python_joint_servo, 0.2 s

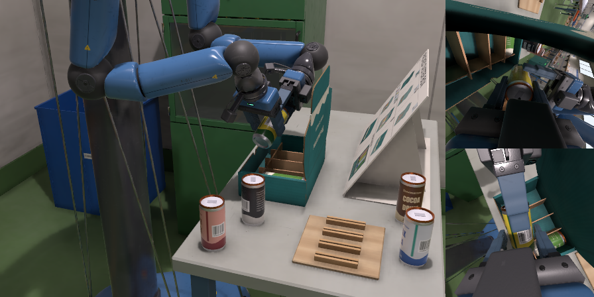R joints -20 -19 121 25 -84 -54, 330 -25 994, 13 49 -86, 97 -26 0, 58. L joints -3 -7 98 60 -101 3, 342 10 1004, -23 -84 -50, 0 -51 86, 50. Torso joints 845. Base. Camera 626 -1092 1447, -33 85 -42, 94 35 -2
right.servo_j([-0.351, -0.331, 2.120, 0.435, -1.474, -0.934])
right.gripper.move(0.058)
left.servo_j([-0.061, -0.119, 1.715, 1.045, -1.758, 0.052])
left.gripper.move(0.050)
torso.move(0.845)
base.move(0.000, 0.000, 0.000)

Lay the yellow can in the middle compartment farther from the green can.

right.servo_j([-0.350, -0.331, 2.121, 0.435, -1.475, -0.935])
right.gripper.move(0.047)
left.servo_j([-0.060, -0.119, 1.715, 1.047, -1.759, 0.051])
left.gripper.move(0.045)
